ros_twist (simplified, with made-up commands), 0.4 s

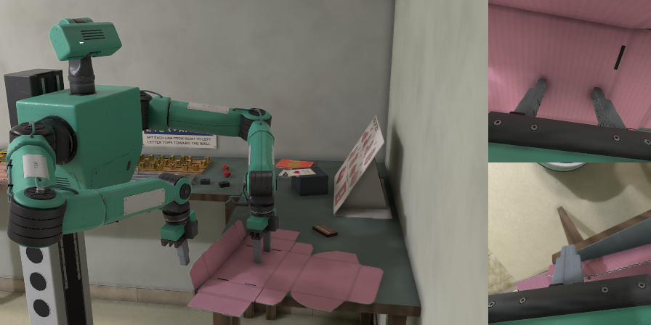R 445 -166 58, 3 15 -99, 3 99 15, 0. L 594 23 15, 1 0 -100, 3 100 0, 66. Base. Camera 1064 -1329 714, -34 89 -29, 93 36 -1

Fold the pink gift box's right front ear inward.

right_twist: {linear: {x: -0.018, y: -0.020, z: -0.004}, angular: {x: -0.01, y: 0.04, z: 0.01}}
right_gripper: {position: 0.000}
left_twist: {linear: {x: 0.000, y: -0.001, z: 0.000}, angular: {x: 0.00, y: 0.00, z: 0.00}}
left_gripper: {position: 0.066}
cmd_vel: {linear: {x: 0.000, y: 0.000}, angular: {z: 0.000}}
